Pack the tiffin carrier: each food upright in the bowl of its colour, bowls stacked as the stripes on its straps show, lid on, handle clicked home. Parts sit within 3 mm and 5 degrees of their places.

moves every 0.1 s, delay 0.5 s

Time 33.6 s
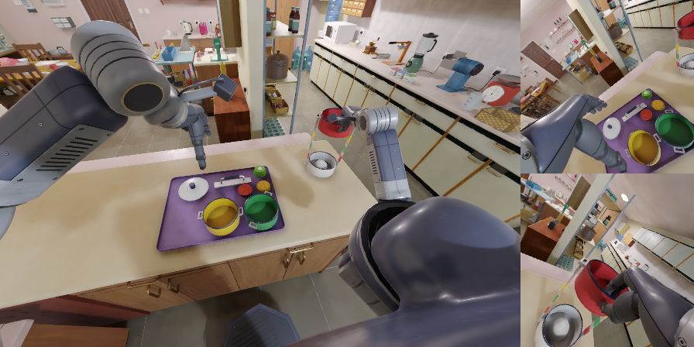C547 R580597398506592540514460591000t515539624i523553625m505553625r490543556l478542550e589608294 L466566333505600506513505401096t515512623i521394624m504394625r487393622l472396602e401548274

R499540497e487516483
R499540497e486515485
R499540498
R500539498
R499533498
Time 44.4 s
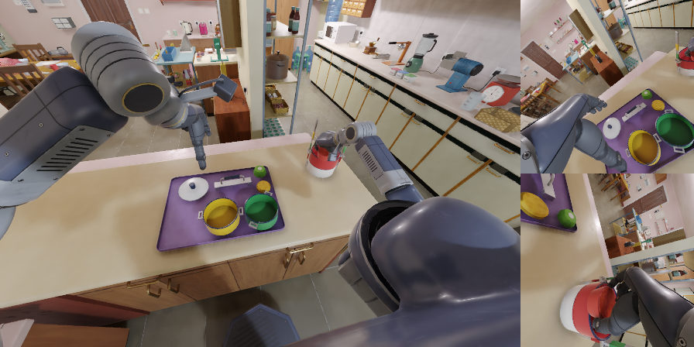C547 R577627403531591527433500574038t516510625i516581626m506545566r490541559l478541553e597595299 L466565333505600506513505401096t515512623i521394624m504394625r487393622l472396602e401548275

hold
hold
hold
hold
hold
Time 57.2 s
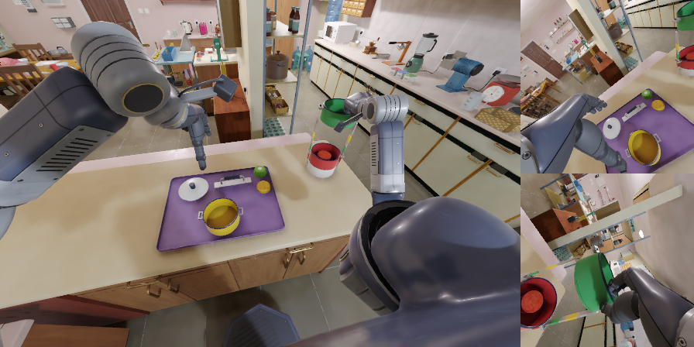C547 R587585399541578547472461588000t515539624i524552625m506555626r490543556l478542551e582611299 L466566333505600506513505401096t515512623i521394624m504394625r487393622l472396602e401548274

R499524497
R499534497e490515483
R499540498
R499541498501500500500
R499537498
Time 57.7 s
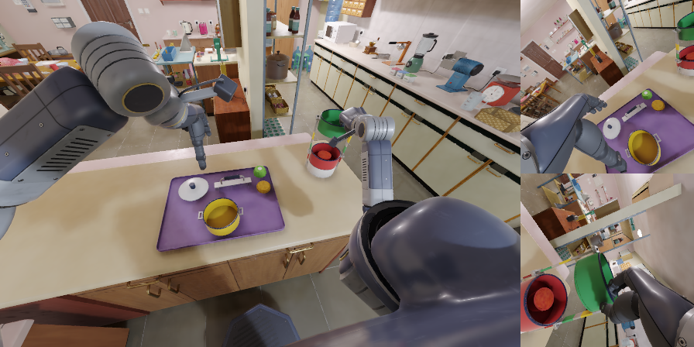C547 R587598399540578548472461588000t515539624i524552625m506555626r490543556l478542551e578618293 L466566333505600506513505401096t515512623i521394624m504394625r487393622l472396602e401548274

R499530498
R499520497
R500513497t504514495i499495498m499489494
R500506498t501505498i500498499m500496498
Rt500499500i500501500m500501500
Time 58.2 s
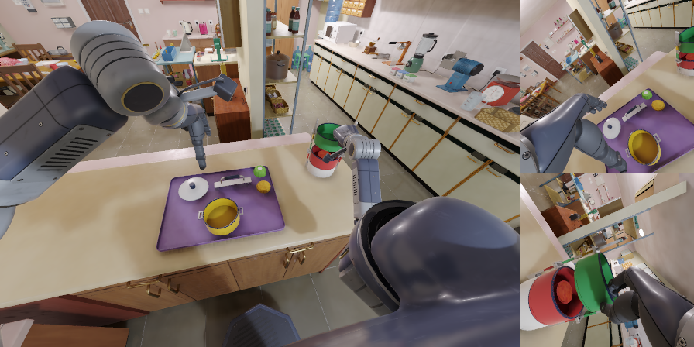C547 R587618399540578548472461588000t515539624i524552625m506555626r490543556l478542551e571626284 L466565333505600506513505401096t515512623i521394624m504394625r487393622l472396602e401548274

Rt500498500i500502500m500502500
Rt500497500i500503500m500503500
Rt500496500i500504500m500504500
Rt500491500i500510500m500509499r500500503l501498502
Rt500494500i500509500m500507499r500499504l501497503
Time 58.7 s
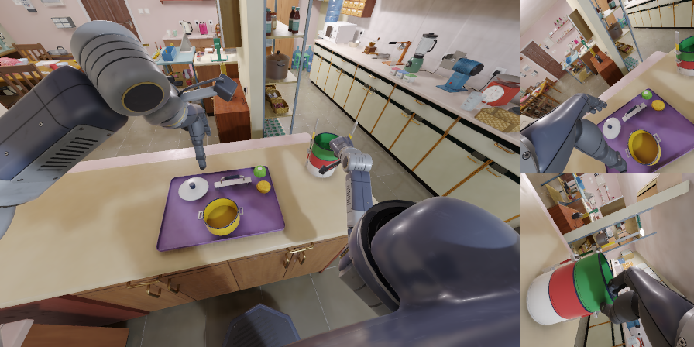C547 R587627399541578548472461587001t515538624i524552625m507555626r490543556l478542551e568628281 L466565333505600506513505401096t515512623i521394624m504394625r487393622l472396602e401548275

Ri500507500r500498507l500499504
R499496498r500499504l500499503
R499488498r500500504
R499476499r500500502l501500502
R497463499499499500500r500500502l501500502
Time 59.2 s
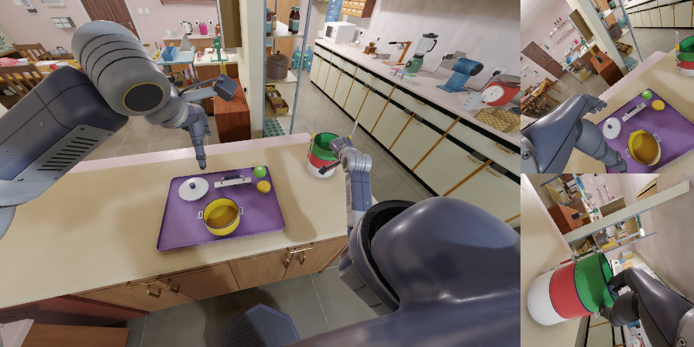C547 R587627399540578548472461588015t515531624i524560625m507563625r490542557l478540552e568628281 L466566333505600506513505401096t515512623i521394624m504394625r487393622l472396602e401548275

R489460500498497500500r500500502
R473473501495493500500l500500502e514485519
R459491502492489501500r500499501
R453506503491487501500r500499501l500500502
R452516503491487501500
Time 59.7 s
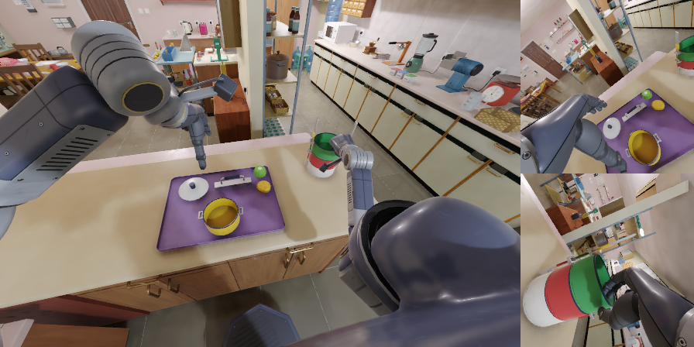C547 R587620399540578548472461587021t515529624i524564625m507565625r490541564l478539556e571625285 L466565333505600506513505401096t515512623i521394624m504394625r487393622l472396602e401548275

R453519503491488501500
R453519503492488501500
R453519503492487501500
R454519503491487501500
R453519503491488501500e495490520
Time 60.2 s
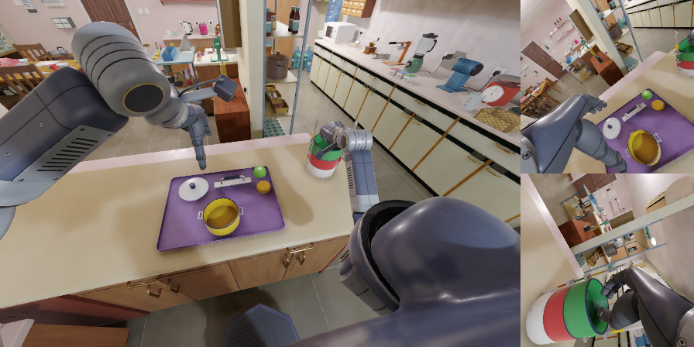C547 R568614401532584544457471585021t515529624i524564625m507565625r490540566l478539559e574620294 L466566333505600506513505401096t515512623i521394624m504394625r487393622l472396602e401548275

R453519503492488501500
R453519503492487501500
R453519503491487501500
R453518503491488501500
R454518503492488501500
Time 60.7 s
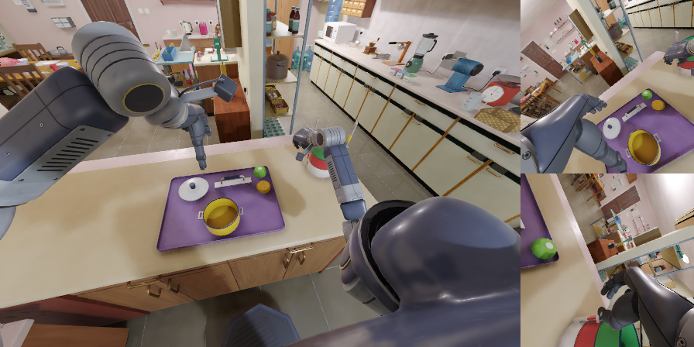C547 R542626403521591535438484577021t515529624i524564625m507565625r490540566l478539560e571617302 L466566333505600506513505401096t515512623i521394624m504394625r487393622l472396602e401548275

R456518503493488501500
R461516503493490501500
R471511502495492501500
R482506500497495501500
R492502498
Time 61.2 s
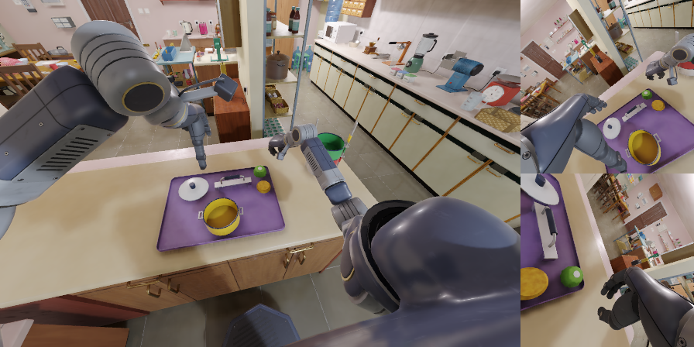C547 R516637405513596523422495562021t515529624i524564625m507565625r490540566l478539560e563610314 L466565333505600506513505401096t515512623i521394624m504394625r487393622l472396602e401548274

hold
hold
hold
R500499499i500501501
Rt500494502i499509503m499494496
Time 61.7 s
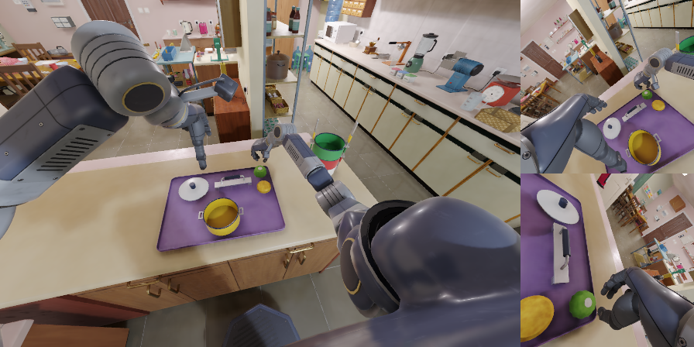C547 R500644407508599515413500550021t515529624i524564625m507565625r490540566l478539560e555605320 L467566333505600506513505401096t515512623i521394624m504394625r487393622l472396602e402548274

Rt500480503i497523503m498483483
Rt500468501i494533500m499481467
Rt500466497i495531496m500485459
Rt501477496i494519495m501495468
Rm501500484
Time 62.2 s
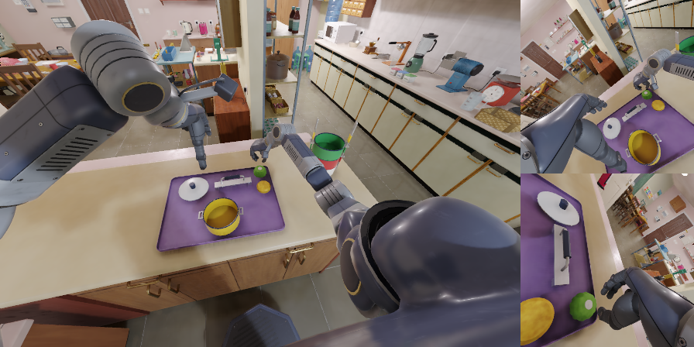C547 R500644407508599515413500550023t514528624i524567626m507564624r490540566l478539560e555605321 L467565333505600506513505401096t515512623i521394624m504394625r487393622l472396602e401548274

Rm501500494
hold
hold
hold
R499507498t500513502i500492501
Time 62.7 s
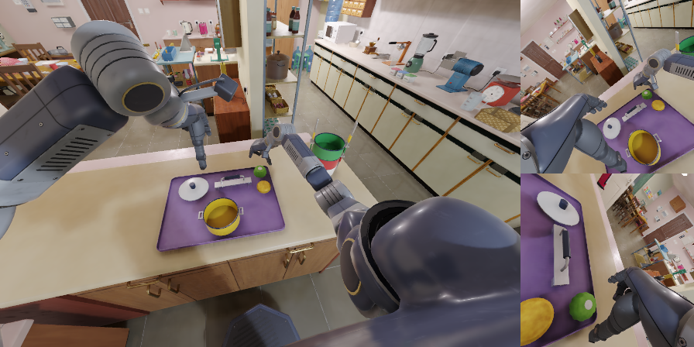C547 R500644407508599515413500550070t515489623i516603625m506544576r490540566l478539560e555605321 L467565333505600506513505401096t515512623i521394624m504394625r487393622l472396602e401548274

R499516498t500516502i500488501
R499526498i500489500
R499531498t500503500
R499530498t500502499i500500499
R500523499t500502500i500499500m500500499e496500500
R500517498t500505500i500497500m500500497r500501498l501501498
R500512498i500495500m499500500r501500500l501500500
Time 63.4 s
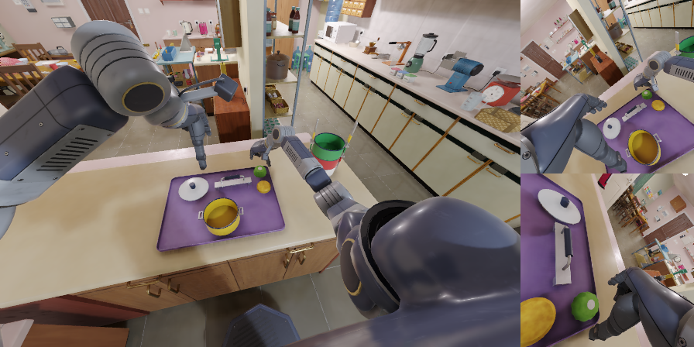C547 R500649407508599515413500550052t515501625i515592627m507543575r490540566l478539560e554607319 L467565333505600506513505401096t515512623i521394624m504394625r487393622l472396602e401548274

R500506498i500495500r500500501
R500501498t500503500i500495500r500500501
Ri500495500
Rt500501500i500498500
Rt500503500i500497500m501500497r500500498l500501498
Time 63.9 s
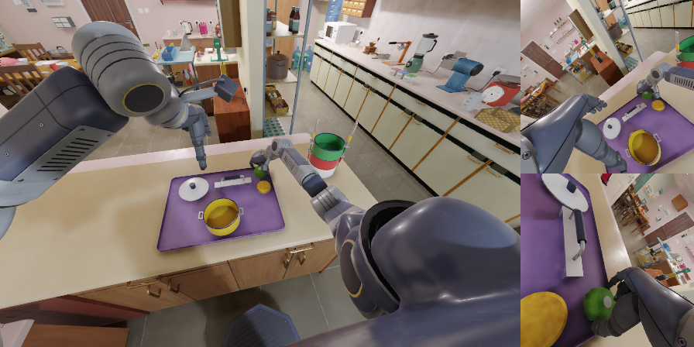C547 R500663407508599515413500550045t516506625i515588625m507543573r490541565l479539559e552609318 L467566333505600506513505401096t515512623i521394624m504394625r487393622l472396602e401548274

Ri500496500r500500497l500500497
Rt500504500m501500497
Rm500500497r500500497l500500498
Ri500496500l500501498
Rt500504500m500500498r500501498
hold
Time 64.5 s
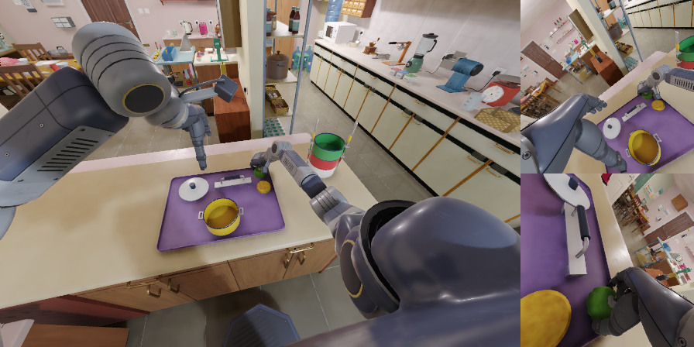C547 R500664407508599515414500550041t515507625i515584625m506543573r490540565l479539559e552609318 L467566333505600506513505401096t515512623i521394624m504394625r487393622l472396602e401548274

R499498499
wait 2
R500498498
hold
R500493498
R500484498
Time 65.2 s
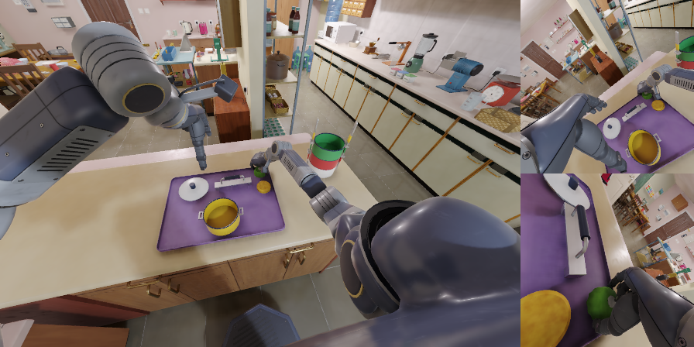C547 R500664407508599515413500550040t515508625i515583625m507543569r490541561l478540555e552609318 L467566333505600506513505401096t515512623i521394624m504394625r487393622l472396602e401548274

R504471496500503499500
R511460494500507499500
R517455491500512500500
R522454489500516500500
R525455488500518500500t500504500i501496500m500500499
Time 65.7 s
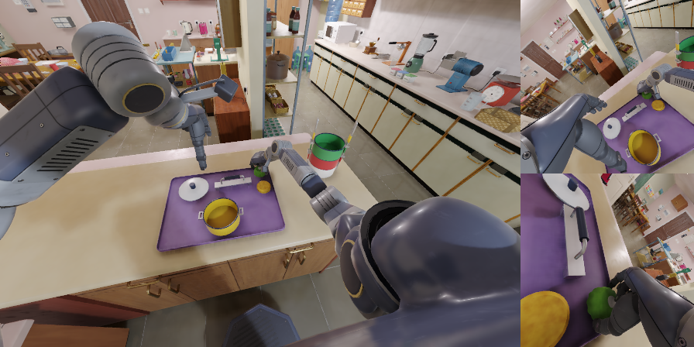C547 R500661407508599515413500550039t515509625i515582626m507543569r490541561l478540555e552609318 L467566333505600506513505401096t515512623i521394624m504394625r487393622l472396602e401548274

R525455488500519500500e514496499
R525455488499519500500e513493502
R526455488499518500500e511491504
R530460486500517500500
R536466483500516499500
